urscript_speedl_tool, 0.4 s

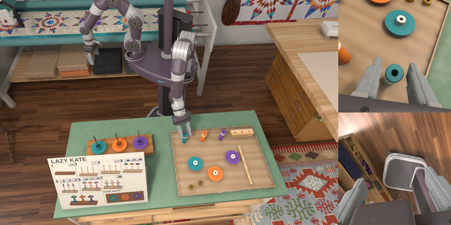R -480 990 1185, 0 100 0, 13 0 99, 94. L 120 1081 643, 27 71 -65, -92 0 -39, 41. Base. Camera 2021, 2 80 59, 100 -2 0

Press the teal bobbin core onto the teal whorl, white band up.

speedl(in_tool([0.000, 0.000, 0.000, 0.00, 0.00, 0.00]), a=5) # right
rq_move(0) # right
speedl(in_tool([-0.005, -0.002, 0.005, 0.00, 0.00, 0.00]), a=5) # left
rq_move(145) # left
set_base([0.000, 0.000, 0.000])
